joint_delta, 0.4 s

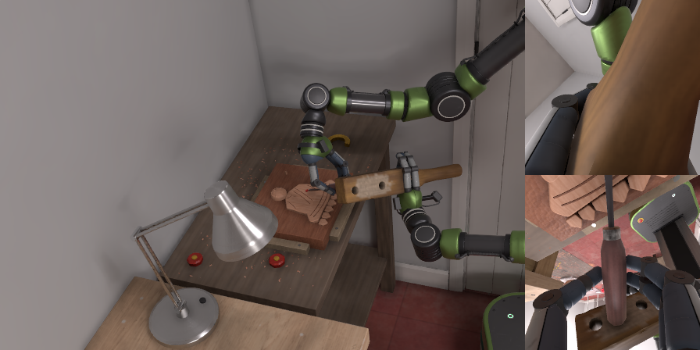R joints -6 42 62 49 -87 156, 656 -14 135, -40 38 -83, -67 -74 -1, 22, tips 0 -18 144, 12 21 146, -12 21 146. L joints -14 -1 83 102 -59 -113, 483 -68 179, 11 -69 71, 35 -64 -68, 0, tips 0 1 142, 12 -1 144, -12 -9 142. Torso joints 607. Base. Camera 518 1300 1275, 19 -76 -63, -98 -11 -16

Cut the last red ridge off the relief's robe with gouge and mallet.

R501502492501500496485t500524488i500479492m500480492 L503495513486500499500t500482488i500515493m500507498 B500500499
